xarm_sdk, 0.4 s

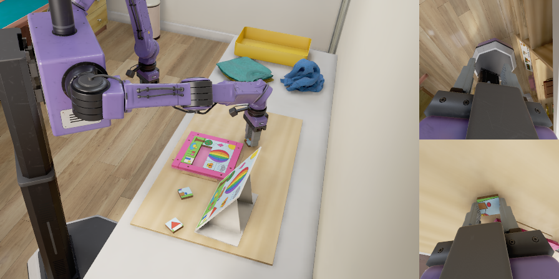R 650 -140 829, 0 0 -100, -4 -100 0, 38. L 353 216 867, 0 0 -100, 26 -97 0, 51. Base. Camera -46 -1173 1781, 35 70 -62, 91 -40 7
right.set_servo_cartesian([649.9, -140.5, 828.7, 179.8, 0.1, -2.2])
right.set_gripper_position(345)
left.set_servo_cartesian([353.3, 216.4, 867.2, 180.0, -0.1, 14.9])
left.set_gripper_position(462)
base.move(0.0, 0.0, 0.0)

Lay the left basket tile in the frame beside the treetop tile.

right.set_servo_cartesian([635.1, -139.6, 856.1, 179.8, 0.1, -0.2])
right.set_gripper_position(245)
left.set_servo_cartesian([353.3, 216.3, 867.2, 179.9, -0.1, 14.9])
